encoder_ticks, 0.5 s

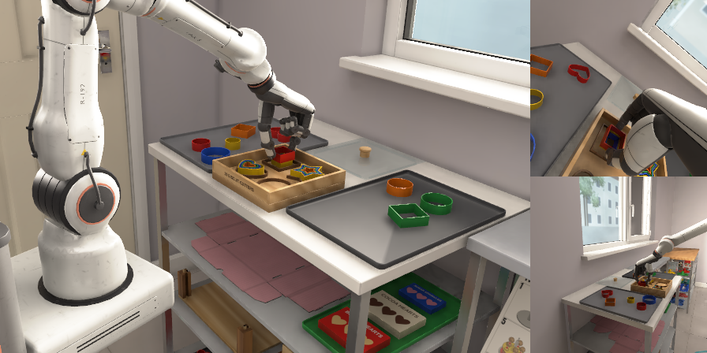R joints 3 -1 119 -23 28 16, 615 -32 913, 3 0 -100, 97 -25 3, 24, tips 21 35 177, 21 98 178, 9 62 96, -14 59 85, -30 57 77. Torso joints 384. Base. Camera -435 -804 1391, 72 57 -39, 63 -78 3
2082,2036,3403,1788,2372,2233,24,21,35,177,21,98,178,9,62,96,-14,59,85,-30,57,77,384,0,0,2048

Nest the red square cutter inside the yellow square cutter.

2082,2043,3421,1779,2340,2257,20,21,37,177,22,95,178,9,62,100,-14,58,90,-30,56,81,384,0,0,2048
